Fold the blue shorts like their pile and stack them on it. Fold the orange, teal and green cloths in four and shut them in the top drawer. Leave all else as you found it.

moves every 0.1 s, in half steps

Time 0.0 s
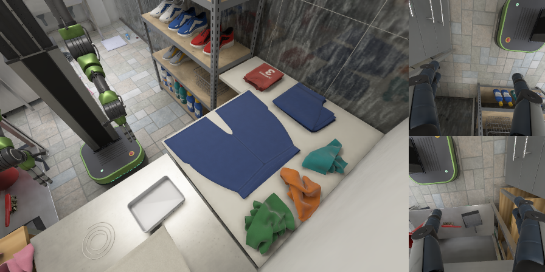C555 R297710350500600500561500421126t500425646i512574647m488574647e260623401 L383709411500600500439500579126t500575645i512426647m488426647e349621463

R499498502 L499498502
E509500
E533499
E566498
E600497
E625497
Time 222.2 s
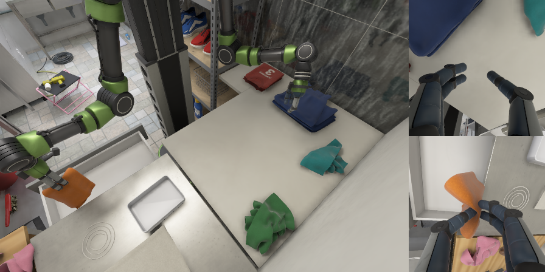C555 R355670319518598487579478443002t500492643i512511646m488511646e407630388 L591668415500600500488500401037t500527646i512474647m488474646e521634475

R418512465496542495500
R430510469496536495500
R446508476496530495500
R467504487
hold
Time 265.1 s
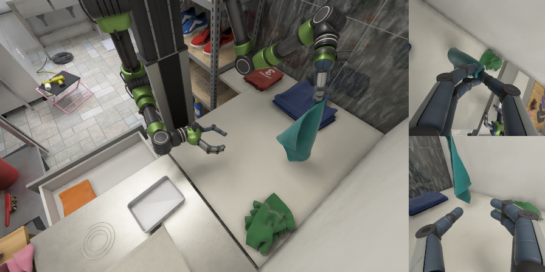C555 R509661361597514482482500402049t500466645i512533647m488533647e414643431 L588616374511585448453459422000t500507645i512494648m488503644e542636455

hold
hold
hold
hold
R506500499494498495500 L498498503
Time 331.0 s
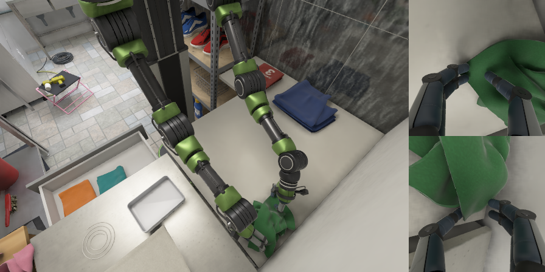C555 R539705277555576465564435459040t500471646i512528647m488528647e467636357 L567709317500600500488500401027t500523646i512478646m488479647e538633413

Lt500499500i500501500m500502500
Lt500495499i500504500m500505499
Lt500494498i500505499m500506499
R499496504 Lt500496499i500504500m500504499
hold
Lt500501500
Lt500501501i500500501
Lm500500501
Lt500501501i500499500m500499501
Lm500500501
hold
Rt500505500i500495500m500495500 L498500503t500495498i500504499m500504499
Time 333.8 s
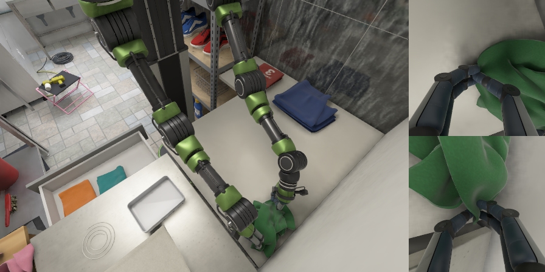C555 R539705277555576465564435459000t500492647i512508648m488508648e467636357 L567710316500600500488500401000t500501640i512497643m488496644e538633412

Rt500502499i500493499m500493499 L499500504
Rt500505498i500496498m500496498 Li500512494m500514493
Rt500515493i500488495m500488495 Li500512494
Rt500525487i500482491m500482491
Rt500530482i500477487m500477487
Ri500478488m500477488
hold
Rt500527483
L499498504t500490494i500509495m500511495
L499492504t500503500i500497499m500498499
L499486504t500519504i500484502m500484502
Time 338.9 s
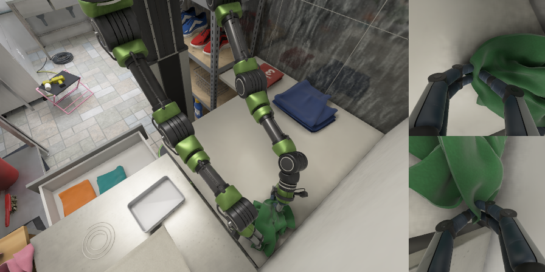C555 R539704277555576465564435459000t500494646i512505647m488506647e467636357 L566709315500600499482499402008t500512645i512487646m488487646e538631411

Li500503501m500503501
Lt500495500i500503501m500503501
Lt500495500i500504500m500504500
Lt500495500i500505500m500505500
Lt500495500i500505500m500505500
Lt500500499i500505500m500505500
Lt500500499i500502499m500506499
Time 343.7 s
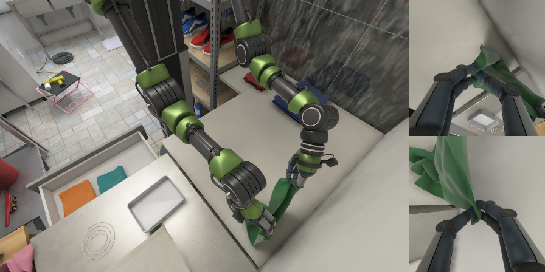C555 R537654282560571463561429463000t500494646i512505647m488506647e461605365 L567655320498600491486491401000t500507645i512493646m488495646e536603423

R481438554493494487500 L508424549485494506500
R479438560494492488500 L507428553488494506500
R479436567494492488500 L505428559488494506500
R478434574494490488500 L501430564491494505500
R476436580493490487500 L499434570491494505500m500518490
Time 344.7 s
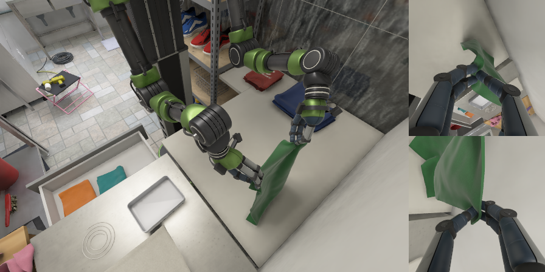C555 R529633309575557466552418476000t500494646i512505647m488506648e446621386 L567632344492596475495474404000t500507645i512493646m488495646e532617444

R473496585498492493500 L486494577495496506500
R470498585 L483498578495496506500
R467498586498494496500 L479500580495496506500
R466498587498494496500 L478500581495496506500
R466500587498492496500 L475500584
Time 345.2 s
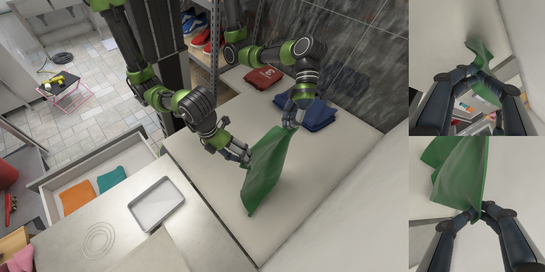C555 R523632326578554468550416480000t500494646i512505647m488506648e436626398 L564632359489595471499471404000t500507645i512493646m488495646e527623456

R464500589498492496500 L473498585498498506500
R464500589500492497500 L470498585498498506500
R463500590500494497500 L468498587497496508500
R462500592500494497500 L466500590495496506500
R461500594498494496500 L465500592495496506500
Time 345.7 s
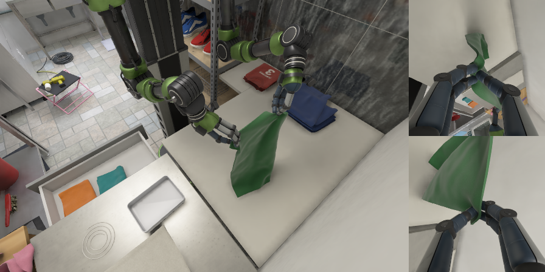C555 R516632343580552471549415483000t500494646i512505647m488506648e425628411 L559632376486594468502468405000t500507645i512493646m488495646e519627470

R462498592498492496500 L462500592
R465498582 L466498580498498506500
R470498565500494497500 L471498564
R481500541 L481498541
hold
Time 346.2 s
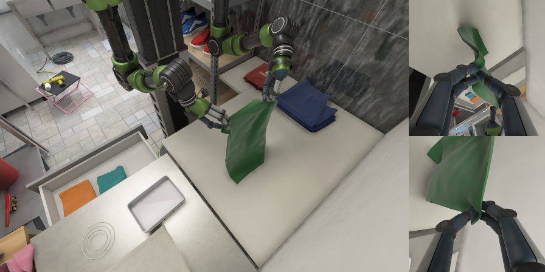C555 R510632358583550474548413485000t500494646i512505647m488506647e414627421 L552632391483592466505466406000t500507645i512493646m488495646e510628481

hold
hold
L499500502
hold
hold
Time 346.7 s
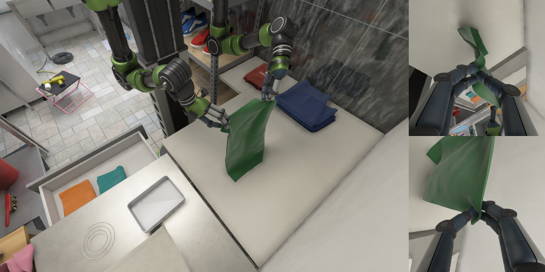C555 R510632359583550474548413486000t500494646i512505647m488506647e413627422 L552632391483593466505467406000t500507645i512493646m488495646e509628482

hold
R497500500
R497500500 L497500500
hold
hold
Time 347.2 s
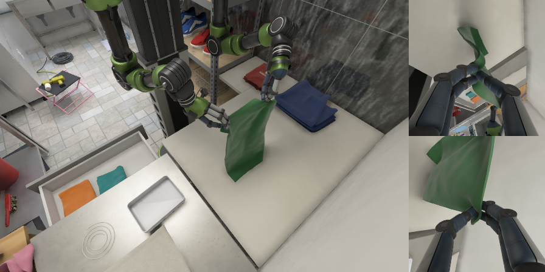C555 R509633359583550474548413485000t500494646i512505647m488506647e413627422 L552632391483593466505467406000t500507645i512493646m488495646e509628482

hold
hold
hold
R497488500500500497500 L499488502498500499500
R497476500499500494500 L499474502
R496458502496500492500 L498456503497500498500
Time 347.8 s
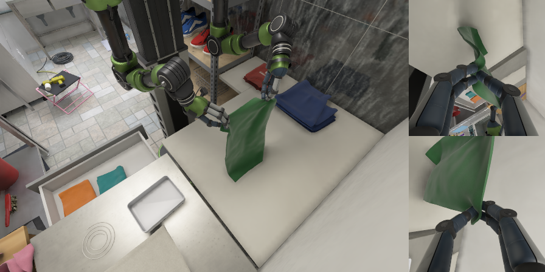C555 R509631359583549474546413486000t500494646i512505647m488506647e413627422 L552630391483592466505466406000t500507645i512493646m488495646e510628482

R496444502496500489500 L499442504495500496500
R496434502495500486500 L499434504495500496500
R496430502495500486500 L499430504495500496500
R497428500495500486500 L500428503495500496500
R497430500495500486500 L499430504495500496500
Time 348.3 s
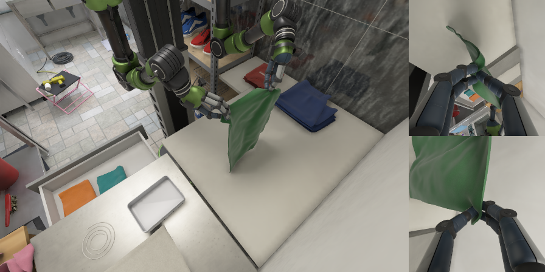C555 R509618359587541473539409488000t500494646i512505647m488506648e415627421 L552617391486592463504463407000t500507645i512493646m488495646e514628477

R497440500497500488500 L500438503495500496500
R496452502497500490500 L498450503
R498468503 L498468503
L498482503
hold
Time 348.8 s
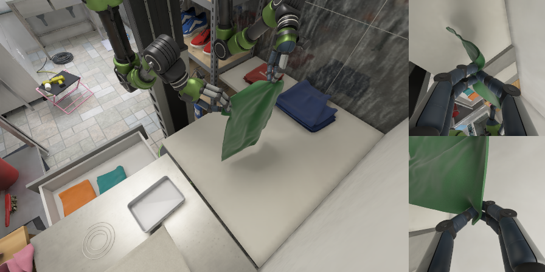C555 R509610359589536472534407490000t500494646i512505647m488506648e417628419 L552610392487591461503462408000t500507645i512493646m488495646e518627473

hold
hold
hold
hold
hold
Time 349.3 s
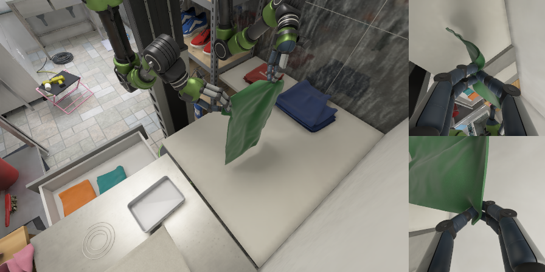C555 R509610359589536472534407490000t500494646i512505647m488506648e417628419 L552609392487591461503462408000t500507645i512493646m488495646e518627473

hold
hold
hold
hold
hold
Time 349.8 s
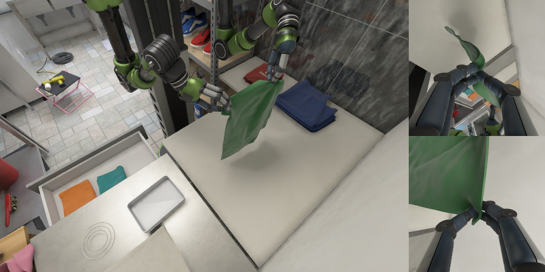C555 R509610359589536472534407490000t500494646i512505647m488506648e417628419 L552609392487591461503462408000t500507645i512493646m488495646e518627473

hold
hold
hold
hold
hold
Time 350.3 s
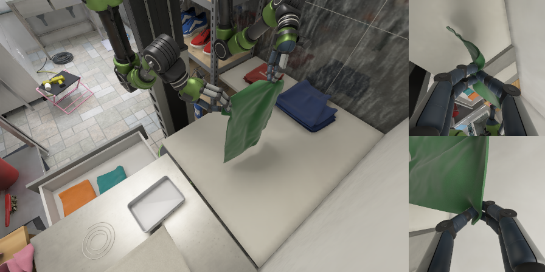C555 R509610359589536472534407490000t500494646i512505647m488506648e417628419 L552609392487591461503462408000t500507645i512493646m488495646e518627473

hold
hold
hold
hold
hold
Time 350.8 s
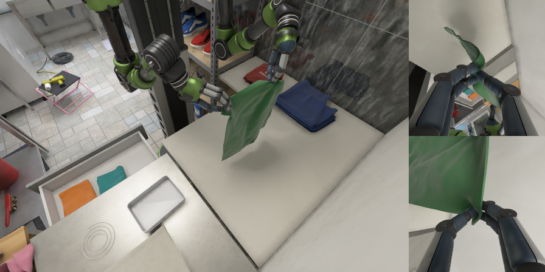C555 R509610359589536472534407490000t500494646i512505647m488506648e417628419 L552609392487591461503462408000t500507645i512493646m488495646e518627473

hold
hold
hold
hold
hold
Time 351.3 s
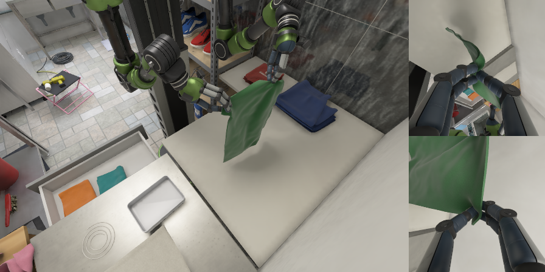C555 R509610359589536472534407490000t500494646i512505647m488506648e417628419 L552609392487591461503462408000t500507645i512493646m488495646e518627473

hold
hold
R493508510 L493508510
R487520517500500503500 L488522519
R482538527502500504500 L483538525502500501500
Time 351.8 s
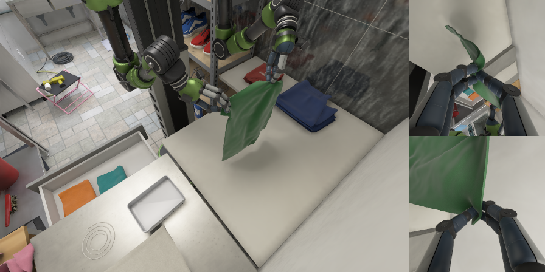C555 R508612360589537472535407489000t500494646i512505647m488506648e416628420 L551611393487591461503462408000t500507645i512493646m488495646e516628474

R481550528502500507500 L482552529503500502500
R486560522503500510500 L487560520505500504500
R494564508503500512500 L495564509505500504500
R509566489503500512500 L507566490505500504500
R518566476505500514500 L518566476505500504500
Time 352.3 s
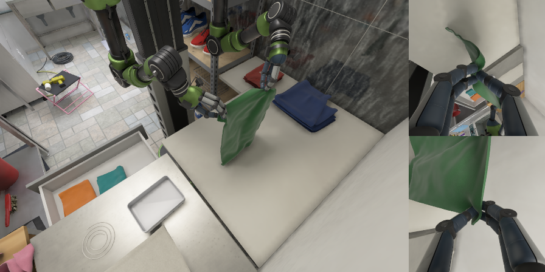C555 R507624362586543473541410488000t500494646i512505647m488506647e410627425 L550623395484592464504464407000t500507645i512493646m488495646e509628482

R526564467505500514500 L526566467505500504500
R528562464505500514500 L528564464505498504500
R529558462505500514500 L529560462505498504500
R528556464505500514500 L528558464505498504500
R529554462505500514500 L531556463
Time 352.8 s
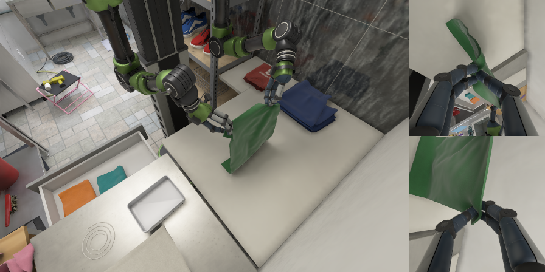C555 R513636354582552474549414485000t500494646i512505647m488506647e416628419 L556636387482593467506468405000t500507645i512493646m488495646e512628479

R531554460505500514500 L532554462503498502500
R532552459505500514500 L532554459503498502500
R530552458505500514500 L533552457505498504500
R531550456503500512500 L533552457505498504500
R531550456503500512500 L533550457505498504500
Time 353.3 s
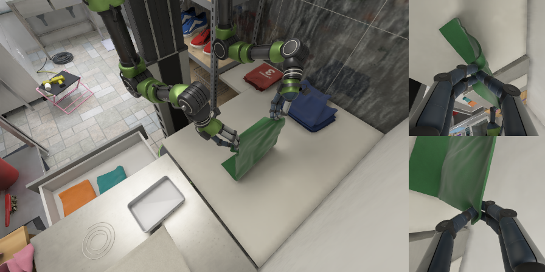C555 R519647346577560476557420482000t500494646i512505647m488506647e425628412 L562647379480593470507471405000t500507645i512493646m488495646e517628474

R534548456503500512500 L533550457503496502500
R534546456503500512500 L534548456503496502500
R535544454503500512500 L534546456503496502500
R535544454503500512500 L535544454503498502500
R537544452504500511500 L537544452503498502500
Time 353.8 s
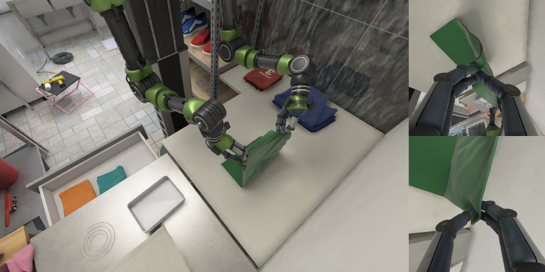C555 R527657337572566478563425481000t500494646i512505647m488506647e434627403 L569657370478593472510474404000t500507645i512493646m488495646e523626467

R537542452504500511500 L537544452503496502500
R535542451504500511500 L537544452503496502500
R535540451501500511500 L537542452505496504500
R536540450501500511500 L538540451505496504500
R538538451503500510500 L538538451
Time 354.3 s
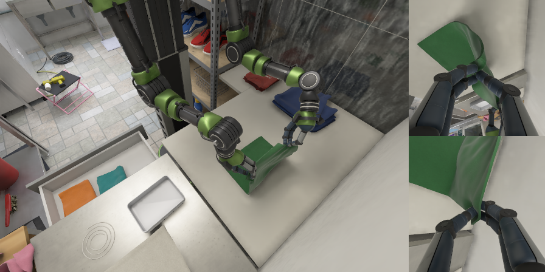C555 R534666327566572479569431479000t500495646i512505647m488506647e444623394 L577665360476594475513477403000t500507645i512493646m488495646e531623458

R539536449503502510500 L539538449503496502500
R536534450503502510500 L538536451503496502500
R531530456503500510500 L533530457503496502500
R524522466502500507500 L526522467
R516512479 L515514481
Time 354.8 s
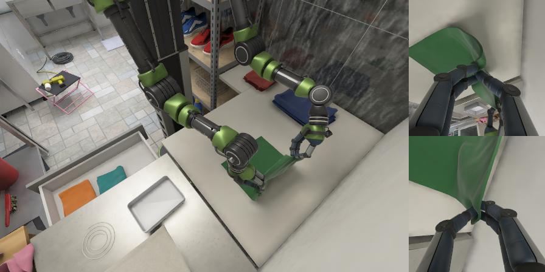C555 R541672318562576481573435478000t500495646i512505647m488506647e455618384 L584672351474594476515480403000t500507645i512493646m488495646e539617448

R507504490 L506506492
hold
hold
hold
hold
hold
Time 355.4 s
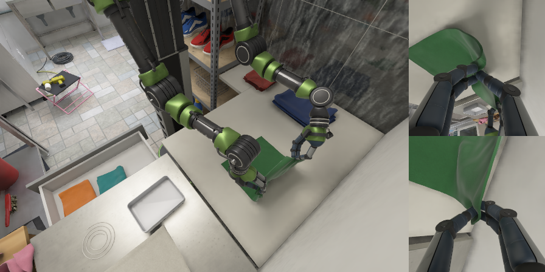C555 R542673317562576481573435478000t500495646i512505647m488506647e456616383 L585673350475594476515479403000t500507645i512493646m488495646e540616447

hold
L499498502
R496498502 L500498500
hold
hold
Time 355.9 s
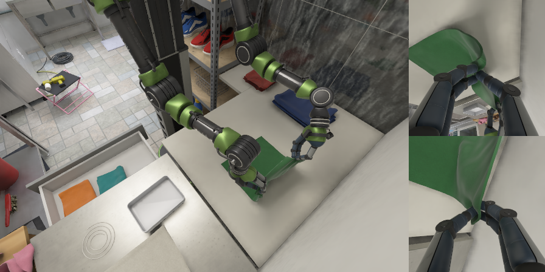C555 R542673317562576481573435477000t500495646i512505647m488506647e456616383 L585673350475594476515479403000t500507645i512493646m488495646e540616446

hold
R494498511 L493498510
R490498520 L488498519500500497500
R480500535 L482500534501502496500
R475500546498500499500 L479500544499502494500
R471502554 L475500549498504493500
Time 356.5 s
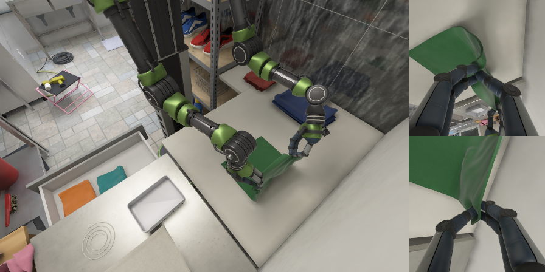C555 R539673322562576480573435478000t500495646i512505647m488506647e453619386 L582673355477594476514479403000t500507645i512493646m488495646e537618450

R473502555500500497500 L473502552498504493500
R473504555500500497500 L473504552499504492500
R471508554 L474508550500504493500
R473514552500502497500 L474512550500504493500
R473518552 L474516550500504493500
